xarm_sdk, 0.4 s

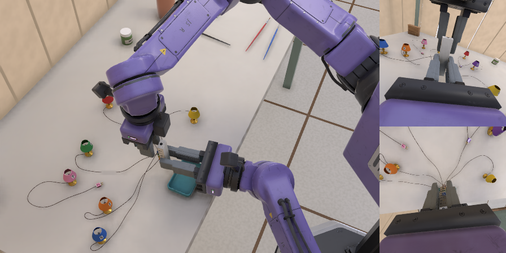R 514 -285 96, -6 -9 -99, -62 -78 11, 20. L 484 -260 71, 80 -59 -3, -59 -80 11, 19. Camera 590 196 774, -20 -58 -79, -94 33 -1
right.set_servo_cartesian([514.2, -285.1, 96.0, 173.8, -0.7, -38.4])
right.set_gripper_position(179)
left.set_servo_cartesian([483.8, -260.5, 70.7, 105.0, -83.4, 38.6])
left.set_gripper_position(172)

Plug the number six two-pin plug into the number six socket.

right.set_servo_cartesian([524.7, -345.3, 89.0, 176.2, -0.7, -58.1])
left.set_servo_cartesian([483.8, -260.5, 70.6, 103.7, -83.4, 39.9])
left.set_gripper_position(0)
